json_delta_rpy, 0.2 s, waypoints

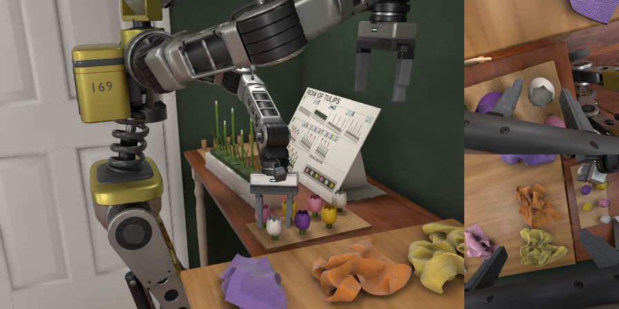R 418 -400 392, -8 0 -100, 0 100 0, 110. L 285 -206 56, -8 -16 -98, -89 46 0, 56. Base. Camera -81 -1122 546, 27 91 -31, 96 -29 -4

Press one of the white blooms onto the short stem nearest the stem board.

{"right": {"position": {"x": -0.2, "y": 0.0, "z": 0.1}}, "left": {"position": {"x": 0.0, "y": 0.0, "z": -15.0}, "rotation": {"roll": -0.1, "pitch": -0.1, "yaw": 0.1}}, "base": {"forward": -0.2, "left": 0.0, "turn_left": 0.0}}
